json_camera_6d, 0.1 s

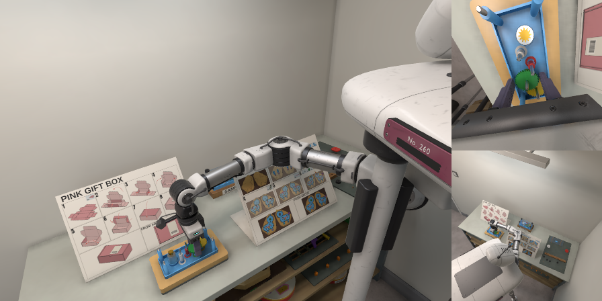R -106 321 844, 9 88 47, -49 -37 79, 51. Base. Camera 730, -9 -88 -46
{"arm": {"position": [-0.106, 0.321, 0.844], "rotation": [-0.864, 0.303, -0.401, -0.495, -0.367, 0.788], "gripper": 0.051}, "base": [0.000, 0.000, 0.000]}

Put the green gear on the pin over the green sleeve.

{"arm": {"position": [-0.106, 0.322, 0.845], "rotation": [-0.864, 0.303, -0.401, -0.494, -0.365, 0.789], "gripper": 0.053}, "base": [0.000, 0.000, 0.000]}
